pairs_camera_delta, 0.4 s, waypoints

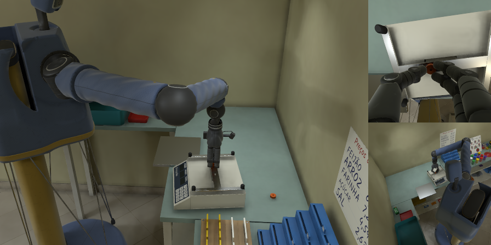R 134 176 1553, 1 87 50, -14 49 -86, 11, tips 0 -18 176, 15 17 177, -15 15 178. Base. Camera 1048, -1 -87 -49

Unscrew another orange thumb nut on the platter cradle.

position x=+0 y=+3 z=+0 rotation rx=-0.9 ry=-38.8 rz=-21.9 grip=-11 thumb thumb_x=+0 thumb_y=+2 thumb_z=-1 index index_x=+0 index_y=-3 index_z=-1 middle middle_x=+0 middle_y=-1 middle_z=-1 | base forward=+0 left=+0 turn_left=+0.0
